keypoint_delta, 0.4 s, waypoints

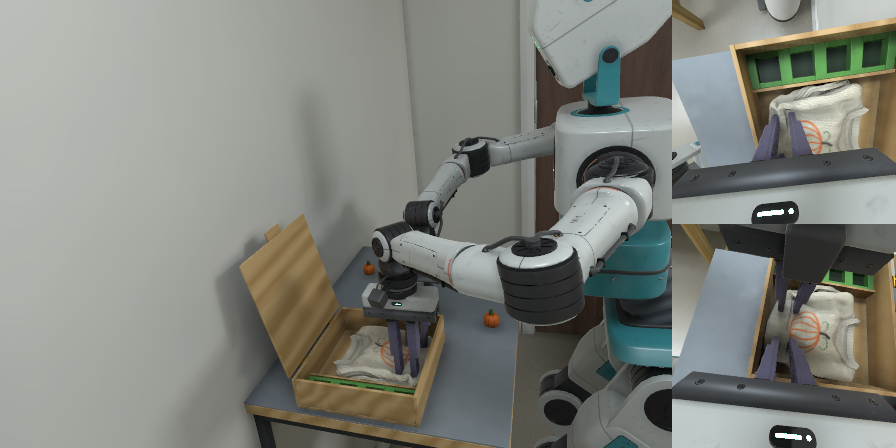R 83 579 840, -19 86 -47, -93 -1 36, 19. L 54 583 764, 0 100 0, -93 0 36, 18. Base. Camera 609, -5 34 94, 99 14 0

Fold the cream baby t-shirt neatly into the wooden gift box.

R496502501492500504510500497 L496502500509501497495501503 B500500500
